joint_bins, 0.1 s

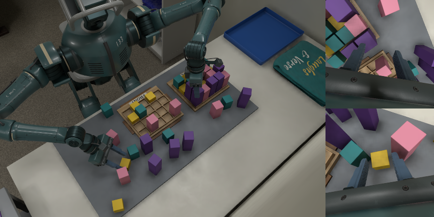R joints 101 63 -109 121 -104 37 -160, 487 -155 68, 50 50 -71, 71 -70 0, 48. L joints 137 53 -121 114 -72 86 -78, 422 253 173, 15 8 -99, 75 -66 6, 57. Torso joints 247. Base. Camera 900 -227 1075, -45 29 -85, 53 85 1

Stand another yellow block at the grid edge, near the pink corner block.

122 127 127 127 120 124 131 110 128 128 128 128 128 128 128 132 128 128 128 128
